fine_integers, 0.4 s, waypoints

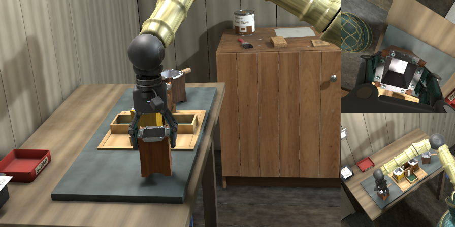R 729 -27 128, 1 0 -100, 99 -13 1, 80. Camera 775 1277 727, -7 -92 -38, -99 10 -8
72947,-2746,12811,23630,20662,87,8029

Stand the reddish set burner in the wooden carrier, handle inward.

75092,-11310,22466,27599,14984,90,6830
